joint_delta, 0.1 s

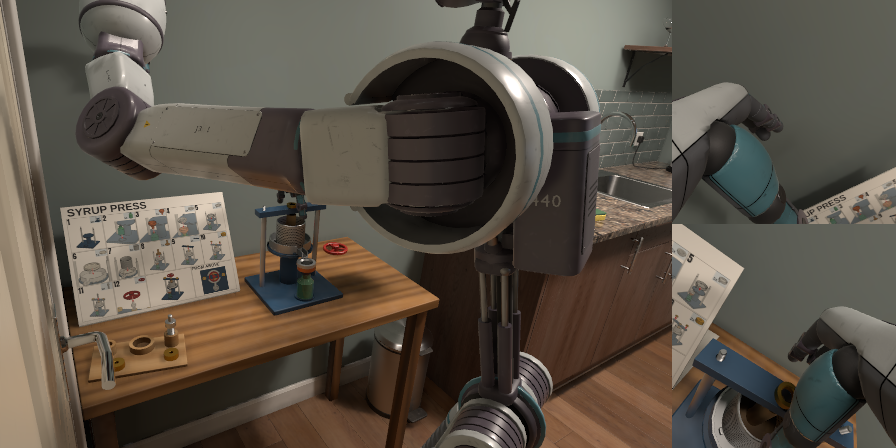R joints 49 51 -42 124 29 -97 67, 620 -255 264, 1 -1 -100, 94 -34 1, 80, tips 22 -11 153, 22 124 155, 8 54 99. L joints 91 12 -34 73 43 -100 15, 860 47 620, 0 0 -100, -94 33 0, 119, tips 21 14 152, 30 -130 154, 6 -130 154. Torso joints 547. Base. Camera -184 685 705, 52 -77 -37, -80 -59 8

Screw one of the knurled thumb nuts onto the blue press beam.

R501499499497500500499501t500501500i500502499m500499496 L500499499497499502499500t500500500 B500500500
